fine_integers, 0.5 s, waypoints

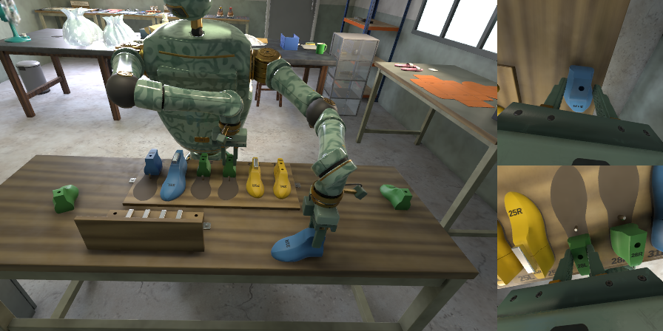R 349 122 70, 0 0 -100, -1 -100 0, 26. L 658 355 64, -1 0 -100, 100 -6 -1, 49. Base. Camera 1116 157 590, -82 3 -57, 1 100 5
34850,12167,7013,31414,-138,3,2601,65786,35545,6432,-22838,-21500,58,4877,0,0,0

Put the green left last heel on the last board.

34877,12202,6826,31413,-135,-4,4301,65702,35538,6369,-22864,-21535,-63,877,4,11,3
